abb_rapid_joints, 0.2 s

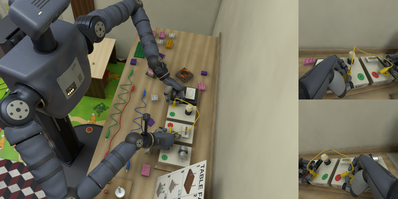R joints 53 28 -82 105 19 -38 106, 502 85 72, -5 76 -65, 100 8 1, 9, tips 18 30 106, 18 64 108, 7 44 75, -10 40 66, -21 39 60. L joints 19 77 -53 123 7 -27 120, 471 235 64, 26 -62 -74, -94 -35 -4, 2, tips 18 -34 107, 19 -56 109, 6 -45 63, -10 -43 56, -22 -42 51. Torso joints 684. Base. Camera 620 -492 1104, -21 55 -81, 91 41 4
T_ROB_R: MoveAbsJ [53.2,27.9,-82.2,104.6,19.5,-38.4,105.9], vmax, fine, tool0;
T_ROB_R: g_MoveTo 8.7;
T_ROB_R: Set_thumb [17.7,30.1,105.9];
T_ROB_R: Set_index [17.7,64.0,108.0];
T_ROB_R: Set_middle [6.5,43.6,74.5];
T_ROB_R: Set_ring [-10.1,40.0,65.9];
T_ROB_R: Set_little [-21.1,38.9,59.7];
T_ROB_L: MoveAbsJ [18.8,76.8,-53.4,123.4,6.9,-27.2,120.1], vmax, fine, tool0;
T_ROB_L: g_MoveTo 1.9;
T_ROB_L: Set_thumb [18.2,-33.6,107.4];
T_ROB_L: Set_index [18.7,-56.4,108.6];
T_ROB_L: Set_middle [6.2,-44.6,62.8];
T_ROB_L: Set_ring [-10.3,-43.1,56.0];
T_ROB_L: Set_little [-22.1,-41.8,50.5];
Set_torso [684.2];
Set_base [0.0,0.0,0.0];

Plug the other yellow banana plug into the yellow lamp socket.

T_ROB_R: MoveAbsJ [53.3,27.8,-82.3,104.4,19.6,-38.4,105.9], vmax, fine, tool0;
T_ROB_R: g_MoveTo 9.2;
T_ROB_R: Set_thumb [17.6,29.9,105.9];
T_ROB_R: Set_index [17.7,63.9,108.0];
T_ROB_R: Set_middle [6.5,43.7,74.7];
T_ROB_R: Set_ring [-10.2,39.9,65.9];
T_ROB_R: Set_little [-20.8,38.8,59.7];
T_ROB_L: MoveAbsJ [19.1,76.6,-53.6,123.2,7.3,-27.4,119.7], vmax, fine, tool0;
T_ROB_L: g_MoveTo 0.4;
T_ROB_L: Set_thumb [18.2,-55.6,92.4];
T_ROB_L: Set_index [23.7,-33.4,89.6];
T_ROB_L: Set_middle [6.2,-44.7,62.7];
T_ROB_L: Set_ring [-10.5,-43.4,56.0];
T_ROB_L: Set_little [-21.6,-41.4,50.8];
Set_base [0.2,0.0,0.0];
